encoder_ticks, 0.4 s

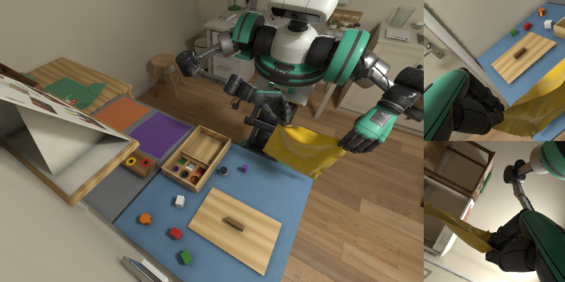R joints 73 45 -71 123 116 -29 -122, 395 106 1056, 56 79 -26, -82 57 -1, 0, tips 14 43 125, 22 52 126, 4 52 126, -13 47 122, -28 48 110. L joints 2 67 34 134 82 -86 25, 395 298 1060, 1 -15 -99, -98 20 -4, 0, tips 14 -40 125, 21 -51 126, 4 -48 126, -13 -47 121, -28 -49 109. Torso joints 238. Base. Camera 919 162 1534, -53 -36 -77, -53 85 -3
2875,2561,1244,3450,3372,1713,658,0,14,43,125,22,52,126,4,52,126,-13,47,122,-28,48,110,2066,2816,2439,3574,2986,1065,2332,0,14,-40,125,21,-51,126,4,-48,126,-13,-47,121,-28,-49,109,238,0,0,2048

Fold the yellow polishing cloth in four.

2832,2594,1148,3522,3288,1808,658,0,16,53,121,20,45,124,4,49,124,-13,47,122,-28,48,110,1991,2762,2460,3586,2997,967,2322,0,16,-51,121,21,-44,123,4,-45,125,-13,-47,121,-28,-49,109,238,0,0,2048
